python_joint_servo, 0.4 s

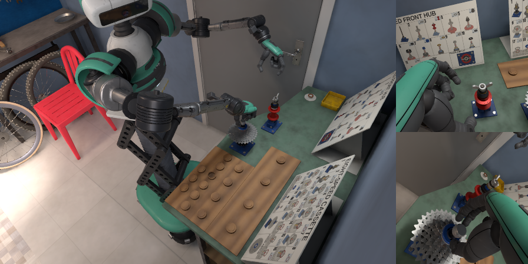R joints 106 32 -128 103 102 -21 -7, 443 -5 171, 2 2 -100, 37 93 2, 31, tips 15 24 124, 24 70 125, 6 69 126, -10 40 66, -22 39 60. L joints 38 52 -27 101 73 -67 23, 525 214 271, -8 -42 -90, -98 19 -1, 40, tips 15 -9 117, 15 -85 118, 6 -43 75, -9 -40 66, -21 -39 60. Torso joints 401. Base. Camera 567 -792 995, -26 62 -74, 95 28 -10
right.servo_j([1.855, 0.554, -2.230, 1.803, 1.779, -0.360, -0.116])
right.gripper.move(0.031)
right.move_thumb(0.015, 0.024, 0.124)
right.move_index(0.024, 0.070, 0.125)
right.move_middle(0.006, 0.069, 0.126)
right.move_ring(-0.010, 0.040, 0.066)
right.move_little(-0.022, 0.039, 0.060)
left.servo_j([0.656, 0.912, -0.465, 1.756, 1.281, -1.170, 0.405])
left.gripper.move(0.040)
left.move_thumb(0.015, -0.009, 0.117)
left.move_index(0.015, -0.085, 0.118)
left.move_middle(0.006, -0.043, 0.075)
left.move_ring(-0.009, -0.040, 0.066)
left.move_little(-0.021, -0.039, 0.060)
torso.move(0.401)
base.move(0.000, 0.000, 0.000)

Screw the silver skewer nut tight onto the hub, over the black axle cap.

right.servo_j([1.485, 0.570, -1.766, 1.523, 2.075, -0.897, -1.041])
right.move_thumb(0.015, 0.023, 0.124)
right.move_index(0.024, 0.069, 0.125)
right.move_ring(-0.010, 0.041, 0.066)
right.move_little(-0.021, 0.039, 0.060)
left.servo_j([0.654, 0.913, -0.464, 1.755, 1.282, -1.168, 0.403])
left.move_thumb(0.016, -0.009, 0.117)
left.move_index(0.015, -0.084, 0.118)
left.move_ring(-0.009, -0.040, 0.065)
torso.move(0.402)
